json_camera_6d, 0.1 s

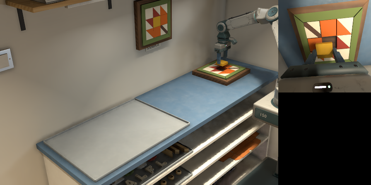R 526 -203 2245, 5 90 44, -73 33 -60, 54. Base. Camera 918, -5 -90 -44
{"arm": {"position": [0.526, -0.203, 2.245], "rotation": [0.681, 0.292, -0.671, -0.731, 0.329, -0.598], "gripper": 0.054}, "base": [0.000, 0.000, 0.000]}

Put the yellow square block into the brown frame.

{"arm": {"position": [0.525, -0.193, 2.240], "rotation": [0.681, 0.292, -0.671, -0.731, 0.329, -0.598], "gripper": 0.050}, "base": [0.000, 0.000, 0.000]}
